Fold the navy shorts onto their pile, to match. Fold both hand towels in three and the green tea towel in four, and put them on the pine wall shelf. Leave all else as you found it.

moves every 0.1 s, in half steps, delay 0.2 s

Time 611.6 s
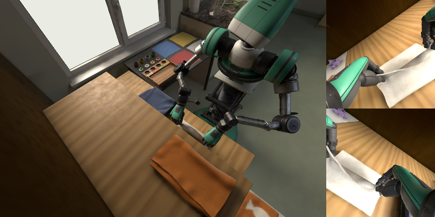C555 R515720369515599492439503421000t515538626i521552626m505551627r487547621l473549609e523697475 L552720338492599514574497567000t515458626i522447626m504450627r488458619l472451609e658690348

hold
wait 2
R498500499
R496500499 L499500497
hold
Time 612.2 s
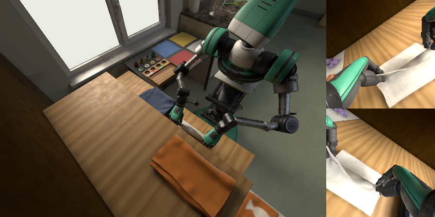C555 R515720368516598494439505421000t515538626i521552626m505551627r487547621l473549609e523696474 L552720338493599516574495567000t515458626i522447626m504450627r489458619l472451609e656690348

L500500500
R500500500
hold
R500500500502500501500
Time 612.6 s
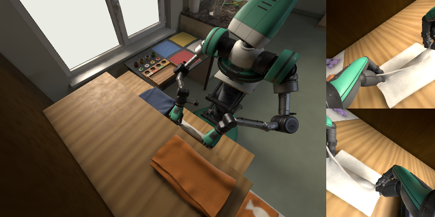C555 R514720368516598494439505421000t515538626i521552626m505551627r487547621l473549609e523696473 L552720337493599516574495567000t515458626i522447626m504450627r489458619l472451609e656690348

hold
hold
R498502499503500497500 L499502497503500497500
R497504497507500494500 L495504496507500494500
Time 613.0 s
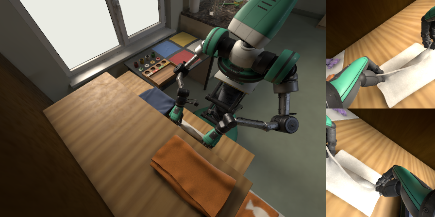C555 R514720368516599495439506421000t515538626i521552626m505551627r487547621l473549609e523696473 L552721337493599516574494567000t515458626i522447626m504450627r489458619l472451609e656690348

R492506493510500491500 L490506492510500491500
R489512489514500486500 L489510489513500488500
R485514484517500483500 L486514486517500483500
R485518484522500482500 L484518485520500480500
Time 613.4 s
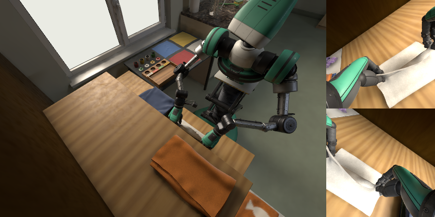C555 R513722367522598501439514422000t515538626i521552626m505551627r487547621l473549609e523695469 L550722336499598522573486567000t515458626i522447626m504450627r489458619l472451609e652690348

R485518484522500481500 L484518485522500481500
R486520486523500479500 L486518486522500481500
R486520486523500479500 L488518487520500480500
R488520487522500481500 L488520487521500478500
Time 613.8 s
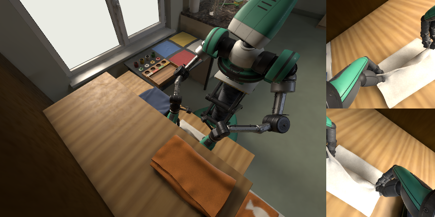C555 R511726365535592516443535426000t515538626i521552626m505551627r487547621l473549609e523691458 L548726334512592537570466563000t515458626i522447626m504450627r488458619l472451609e641687348

R490520488520500482500 L489520489520500480500
R491518490517500483500 L490518492519500484500
R494514493513500488500 L494514493513500488500
R498508495509500493500 L498508495508500490500
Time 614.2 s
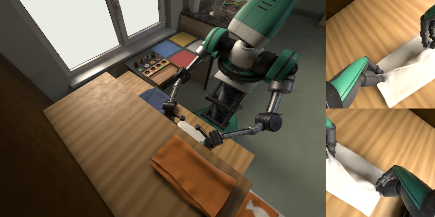C555 R509730363548583529449553432000t515538625i521552626m505551627r487547621l473549609e524685447 L546729332524583550564448556000t515458626i522447626m504450627r488458619l472451609e630683349

R499504497506500496500 L499504497504500495500
hold
hold
hold
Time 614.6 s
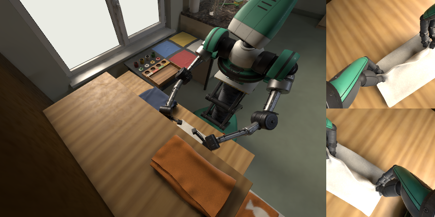C555 R509731362551580533451558435000t515538625i521552626m505551627r487547621l473549609e525682443 L546731331528580553561442554000t515458626i522447626m504450627r489458619l472451609e626682350

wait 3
Rt506541477i498479490m500489493r500503501l499503500 Lt505459477i497524488m501510493r500496501l499497501
Rt502517492i499497497m499503497r500509501l498513501 Lt502485492i499505497m500496497r499488502l498489501
Rt500491499i500512499m500513500r499519501l499520501 Lt500512499i499488499m501486500r498477503l500481501
Rt501484499i500517499m501516499r499521501l500520500 Lt500519499i499483500m501485499r499476502l500483500
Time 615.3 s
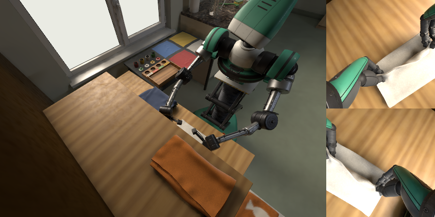C555 R509731362551580532451558435000t514539625i521553626m503553626r487550622l472552610e525683443 L546731331528580553561443554000t515458625i522446627m502449626r488454620l471448610e626682350

Rt501481500i500517499m502516499r501514500l501512499 Lt500522499i499482498m502482499l501490499
Rt500488500i500510500m501509499r501507499l501506499 Lt500514499i500490499m501490499l501493499
Rt500497500i500502500m500503500 Lt500504500i500498499m501495500
Rt500501500 Li500501501m500500501r500499500
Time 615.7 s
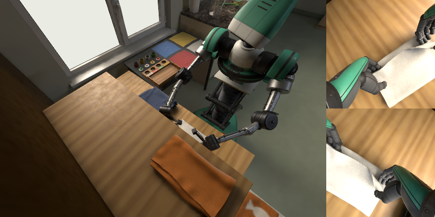C555 R508731362551580532451558435034t515522624i521571625m505571625r487569622l472572610e525682443 L546731331528580553561443554033t515477624i521429625m504430624r487431622l472431609e626682350

Lt500498501
hold
Li500501500
hold
hold
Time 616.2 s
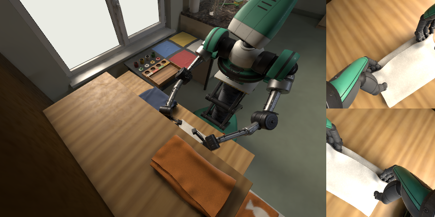C555 R509731362551580532451558435032t515523624i521570625m504570625r487570621l472573609e525682443 L546731331528580553561443554031t515476625i521430626m504430625r487430622l473428609e626682350

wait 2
R498500499497500501500 L497498497499500502500
R495498496497500503500 L494498493497500503500
R492498493493500506500 L489496489493500506500
R490496488490500509500 L484496485491502507500
R487496484488500510500 L482494480488502510500
R484492481487500512500 L479492477487500512500
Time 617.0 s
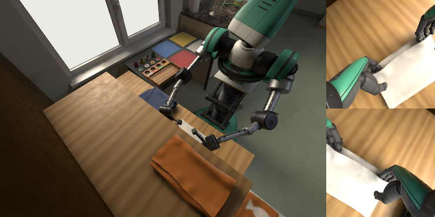C555 R507731361548583529449553432032t515523624i521570625m504570625r487570621l472573609e525683444 L544730329525583550564447556031t515476625i521430626m504430625r487430622l473428609e625681350

R480488480484500513500 L478490475486498514500
R479486477484500513500 L478486475486500514500
R482484480484500515500 L482482480484500515500
R488480487484500515500 L486480486484500515500
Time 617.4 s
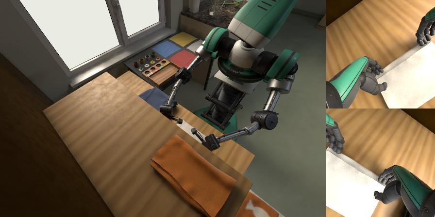C555 R503729357541589521445543428032t515523624i521570625m504570625r487570621l472573609e524683445 L539729324519588543567457560031t515476625i521430626m504430625r487430622l473428609e625680350

R497478497483500517500 L496478494483498517500
R501474503483500517500 L502474501483500517500e541510488
R506470507481500516500 L507470505481500516500
R509466510482500515500e488516544 L508466507481500516500
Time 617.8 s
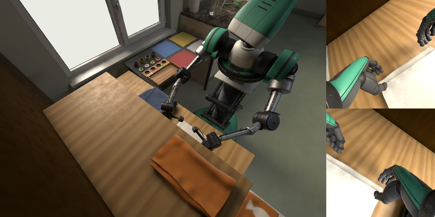C555 R501726354531595511442528424032t515523624i521570625m504570625r487570621l472573609e523686450 L536725321508594532571472564031t515476625i521430626m504430625r487430622l473428609e631682348

R510468512484500515500 L509468510484500515500
R512468513487500512500 L511470511487500512500
R513474511490500509500 L509476510490500509500
R509482510493500506500 L507482509493500508500
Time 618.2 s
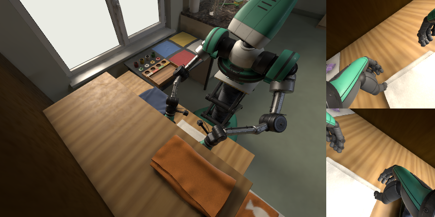C555 R502719355520598499439511421032t515523624i521570625m504570625r487570621l472573609e521689458 L538719323498598520574488567031t515476625i521430626m504430625r487430622l473428609e639684346

R504492506497500503500 L505490504
hold
hold
R500500500500500500500
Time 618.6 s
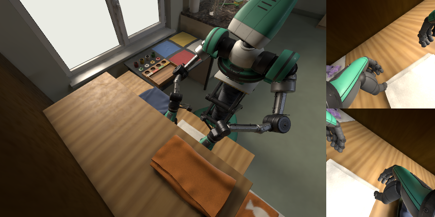C555 R503716357516599495439505421032t515523624i521570625m504570625r487570621l472573609e521690461 L539716324493599515574495567031t515476625i521430626m504430625r487430622l473428609e642685346

B499500500
B491501500
B476502500
B460503501
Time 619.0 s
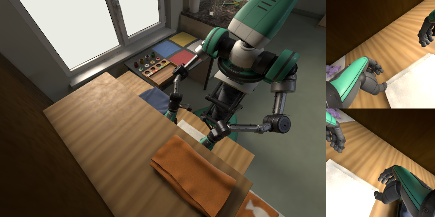C555 R504717357516599495439506421032t515523624i521570625m504570625r487570621l472573609e522690462 L539716324494599516574494567031t515476625i521430626m504430625r487430622l473428609e643685347

B453503501
B455503501
B467502501
B484501501
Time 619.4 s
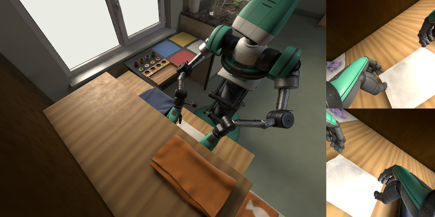C555 R516715368516599494439505421032t515523624i521570625m504570625r487570621l472573609e534690473 L551715335493599516574494567031t515476625i521430626m504430625r487430622l473428609e656685358

hold
hold
hold
hold
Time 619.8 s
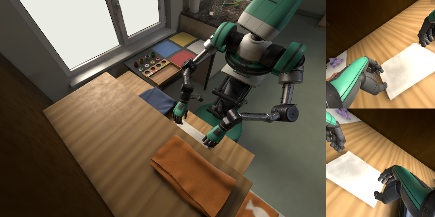C555 R520716371516599495439506421032t515523624i521570625m504570625r487570621l472573609e537690476 L555716338494599516574494567031t515476625i521430626m504430625r487430622l473428609e659685361

hold
hold
hold
hold
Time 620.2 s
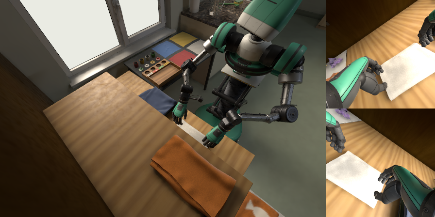C555 R520716372516599494439505421032t515523624i521570625m504570625r487570621l472573609e537690476 L556716339493599516574494567031t515476625i521430626m504430625r487430622l473428609e659685361

hold
hold
R505502504t500494500i500506500m500506500r500507500l500506500 L502502505t500505500i500495500m500495500r500495500l500495500
R508506507497500501500t500488500i500512500m500512500r500512500l500512500 L505506510499500502500t500511500i500489500m500490500r500489500l500491500
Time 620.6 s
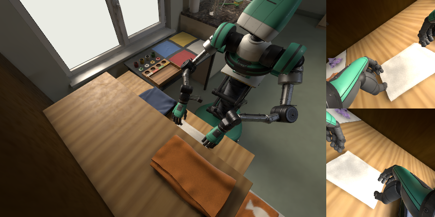C555 R520716371516599495439506421032t515523624i521570625m504570625r487570621l472573609e537690476 L555716339494599516574494567031t515476625i521430626m504430625r487430622l473428609e659685361

R512510513497500503500t500488500i500512500m500512500r500512500l501509500 L508510518497500503500t500512500i500488500m500488500r500488500l500488500
R516512519494500504500l501507500 L511512521496500505500t500509500
R520514520494498504500 L512518526495502507500
R522520521494498504500l500502500 L513520528495502509500
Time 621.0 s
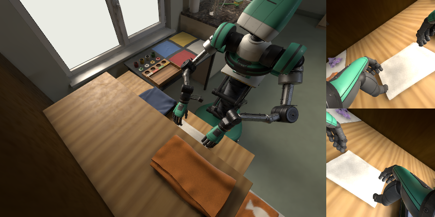C555 R522718373515599493439503421054t515513624i521581625m504582625r487582622l473583610e538693480 L556717341492599514574496567052t515486625i521419626m504419625r487419622l472417609e662687362

R521524518492500504500 L512524526493502506500
R517526517492500505500 L511526521493500506500
R511526515492500505500 L511528517495502507500
R510526512494498504500 L510528514495502507500
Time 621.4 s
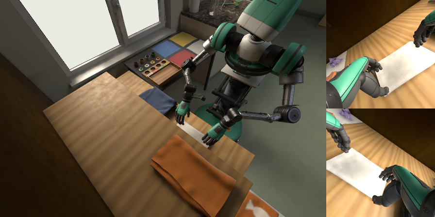C555 R526722377512599488439497420058t515511624i521583625m504583625r487583621l473585610e539696487 L559722346487599510575503566057t515489625i521418626m504417625r487417622l472415609e667691364

R507528509494500504500 L507530509496500505500
R506530507 L505530508496500505500
R505530504497500503500 L505530504
R503526503 L505528504497500501500
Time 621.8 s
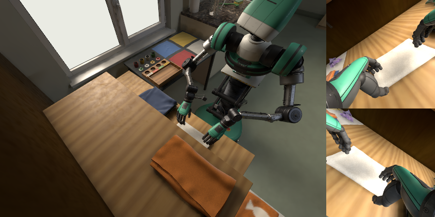C555 R527728379508598483440492420058t515511624i521583625m504583625r487584621l473585610e541699492 L560728349483598507575508566057t515489625i521418626m504417625r487417622l472415609e672693366

R503522503 L504522501497500501500
R501516503499500502500 L501514503
R500508500 L500508500
hold
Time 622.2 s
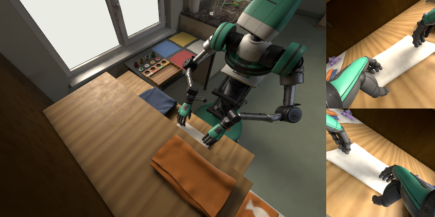C555 R528733380507598482440490420058t515511624i521583625m504583625r487584621l473585610e543700493 L561733349482598506575510565057t515489625i521418626m504417625r487417622l472415609e673695367

hold
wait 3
L501498503
hold
L500498500
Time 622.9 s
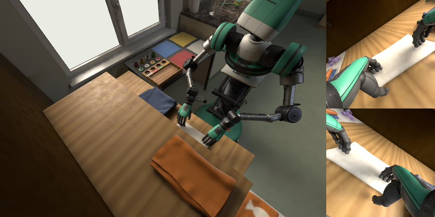C555 R528733379507598482441489420058t515511624i521583625m504583625r487584621l473585610e543700493 L561733349482598506575510565057t515489625i521418626m504417625r487417622l472415609e673695368

hold
L500498500
hold
R500502500 L500502500
R500506500 L500506500
R500508500 L500508500
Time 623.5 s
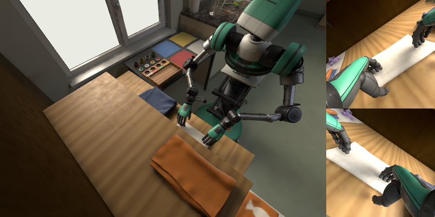C555 R528734379507598482441489420058t515511624i521583625m504583625r487584621l473585610e543700493 L561733349482598505575510565057t515489625i521418626m504417625r487417622l472415609e673695368

R500506500 L500508500
hold
R502502501
hold
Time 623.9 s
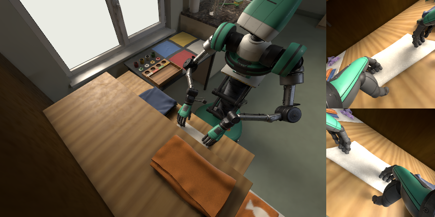C555 R528735379506598482441489420058t515511624i521583625m504583625r487583621l473585610e543701493 L561735349482598505575510565057t515489625i521418626m504417625r487417622l472415609e673696368

hold
R500500500
Rm500499500
L501502503
R502502501
R503502503 L503502503
R506502507 L506502507
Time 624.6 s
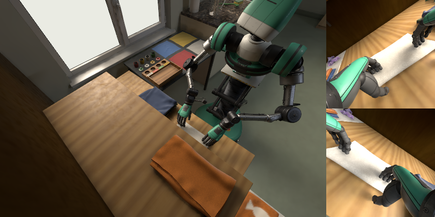C555 R528735379506598482441489420058t515511624i521583625m504583625r487584621l473585610e543701493 L561735349482598505575511565057t515489625i521418626m504417625r487417622l472415609e673696368

R507500509 L509502510
R510500512r500499500 L510500512
R513500516 L514500514m499501500
R516502519 L517502517
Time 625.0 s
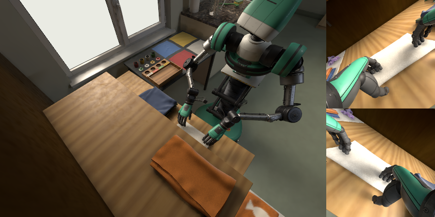C555 R529735381506598482441489420058t515511624i521583625m504583625r487584621l473585610e543701495 L562735351481598505575511565057t515489625i521417626m504416625r487416622l472415609e675696368

R520502520 L520502520r501500499
R521500523 L521502523
R523500524 L521502523
R521500523 L521502523
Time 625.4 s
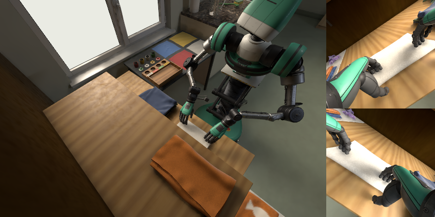C555 R534735386506598482441489420058t515511624i521583625m504583625r487584621l473585610e544702499 L567736356481598505575511565057t515489625i521417626m504416625r488416621l472415609e679697369

R521502523r500499501 L521502523m500502500
R521502523 L523502524r500501501
R523502524m500499501 L523502524
R523500524r500499500 L521502523
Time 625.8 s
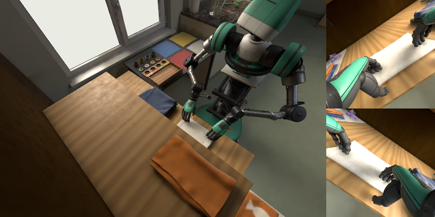C555 R537735390506598482441489420058t515511624i521583625m504583625r487584622l473585610e545702504 L570736360481598505575511565057t515489625i521417626m504417625r488416621l472415609e683697370

R521502525 L521502523m501502500r499501500
R521502523 L521502523
R521502523r500499499 L521502525m501502499
R523502524 L522502525
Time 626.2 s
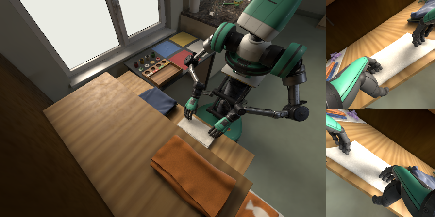C555 R542735395506598482441489420058t515511624i521583625m504583626r488583622l473585610e546702509 L575736364481598505575511565057t515489625i521417626m504417625r487417622l472415609e688697372

R523502524m500499499 L523502524
R523502524 L521502523m500501500
R521502523 L521502523m499501500
R520502520 L520502520
